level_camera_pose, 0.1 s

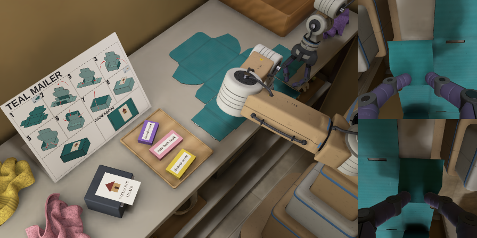R 411 1089 946, -20 96 -21, 72 0 -69, 17, tips 0 -17 146, 0 16 146. L 297 1091 834, 20 96 21, -73 0 69, 17, tips 0 18 147, 0 -15 146. Base. Camera 1150, 1 81 58, 100 -1 0
R603772487480596479572500431017t500500500i500500500 L574773458520596521427500569017t500500500i500500500 B500500500

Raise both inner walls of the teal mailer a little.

R604765490483597482572500431017t500499500i500499501 L571765457517597518427500569017t500499500
